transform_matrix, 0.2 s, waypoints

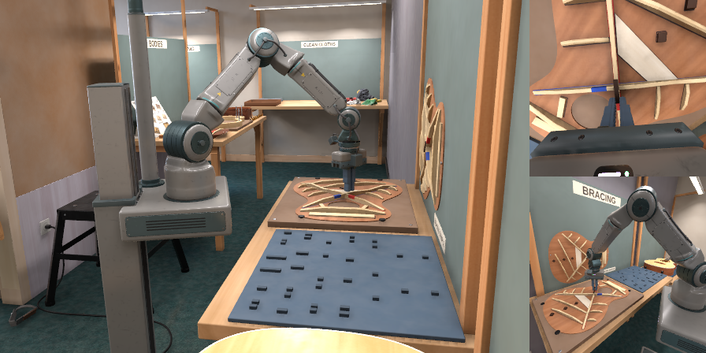R 563 89 63, 1 -1 -100, 89 45 0, 7. Base. Camera 134 -1399 482, 10 97 -24, 99 -11 -3
matrix: -0.452 0.892 0.012 0.563 0.892 0.453 -0.015 0.089 -0.019 0.004 -1.000 0.063; gripper: 0.007
base: 0.000 0.000 0.000

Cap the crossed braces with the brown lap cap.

matrix: -0.450 0.893 0.015 0.563 0.893 0.450 -0.018 0.089 -0.023 0.005 -1.000 0.054; gripper: 0.000
base: 0.000 0.000 0.001
